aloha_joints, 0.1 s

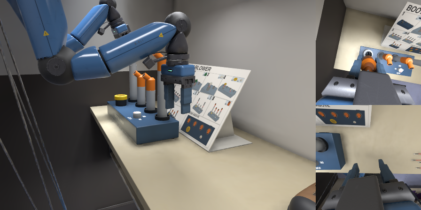R joints 23 4 111 0 -113 -22, 435 -360 166, 3 -1 -100, -1 -100 1, 60. L joints -8 18 121 1 -114 -2, 562 146 321, 40 -7 -91, -19 -98 0, 38. Torso joints 786. Base. Camera 2 -846 330, 58 78 -24, 80 -60 1
[-0.139, 0.306, 2.110, 0.017, -1.983, -0.040, 0.40, 0.400, 0.071, 1.941, 0.006, -1.973, -0.388, 0.64, 0.786, 0.000, 0.000, 0.000]

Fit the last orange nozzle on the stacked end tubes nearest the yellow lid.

[-0.141, 0.353, 2.029, 0.018, -1.976, -0.037, 0.34, 0.401, 0.070, 1.944, 0.006, -1.974, -0.388, 0.64, 0.786, 0.000, 0.000, 0.000]
